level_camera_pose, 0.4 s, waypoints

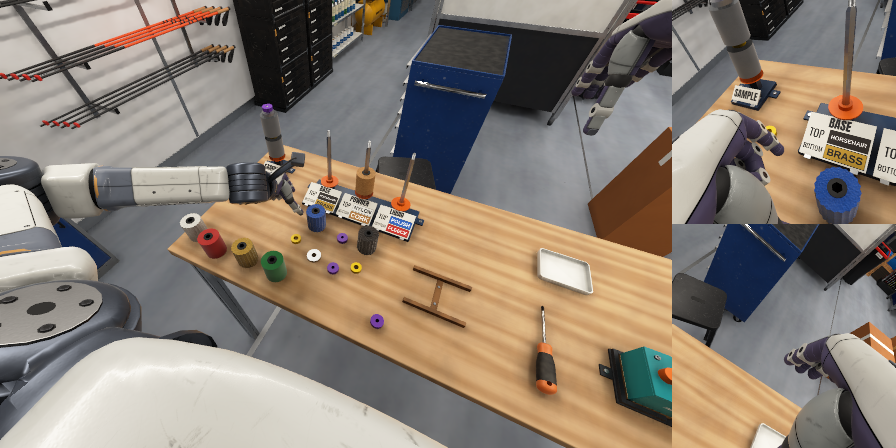R 361 190 373, 0 100 0, 43 0 90, 96, tips 15 -12 123, 21 106 124, 4 106 125, -13 107 122, -28 104 102. L -108 509 499, 39 91 13, 32 0 -95, 49, tips 15 -3 124, 15 -90 125, 6 -43 74, -10 -40 66, -22 -39 60. Base. Head 25 51. Camera 645, 0 78 63, 100 0 0
R590548343500600500543500590096t500500500i500500500m500500500r500500500l500500500 L473627375539591513532500405049t500500500i500500500m500500500r500500500l500500500 B500500500 E500500

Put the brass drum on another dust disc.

L441631353539591513530500405049
